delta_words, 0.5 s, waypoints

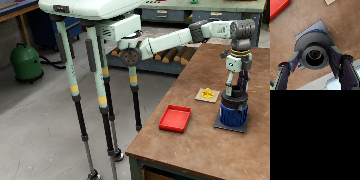R 359 588 975, 0 100 0, 84 0 54, 66. Base. Camera 752, -4 50 87, 100 8 0

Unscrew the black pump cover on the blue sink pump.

R right 0 cw 2 close 40 B500500500
